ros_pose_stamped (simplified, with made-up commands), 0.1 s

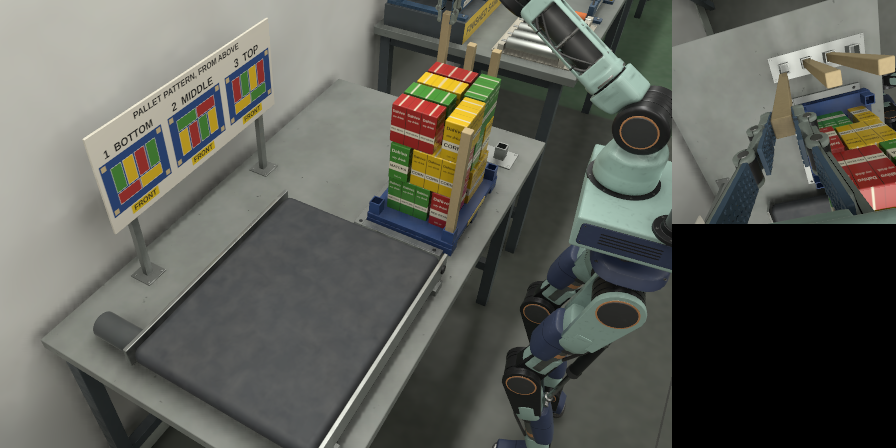R 540 -371 335, 0 0 -100, -99 11 0, 21. Base. Camera 174 1191 1065, 29 -66 -69, -91 -41 0
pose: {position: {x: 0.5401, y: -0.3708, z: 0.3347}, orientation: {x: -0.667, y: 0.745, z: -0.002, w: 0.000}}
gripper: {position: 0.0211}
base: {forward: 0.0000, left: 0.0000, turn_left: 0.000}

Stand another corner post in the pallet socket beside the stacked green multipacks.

pose: {position: {x: 0.5565, y: -0.3185, z: 0.3445}, orientation: {x: -0.668, y: 0.744, z: -0.002, w: -0.001}}
gripper: {position: 0.0123}
base: {forward: 0.0001, left: 0.0002, turn_left: 0.000}
